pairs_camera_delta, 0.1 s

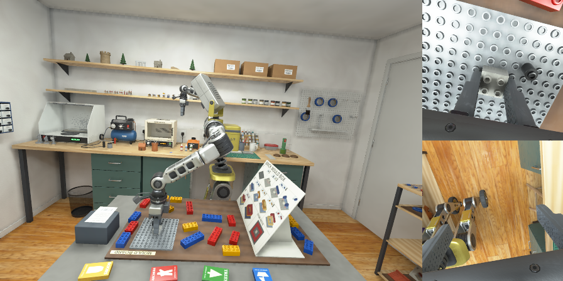R -243 -223 1625, -8 98 18, -5 -18 98, 110. L -227 367 807, -9 98 18, -3 -18 98, 30. Base. Camera 1379, 7 -98 -18

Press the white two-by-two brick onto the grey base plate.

R: position x=-2 y=-1 z=-4 rotation rx=+0.2 ry=+0.0 rz=-0.1 | L: position x=+0 y=+8 z=+2 rotation rx=+0.3 ry=+0.3 rz=-0.5 grip=-29 | base forward=+0 left=+0 turn_left=+0.0
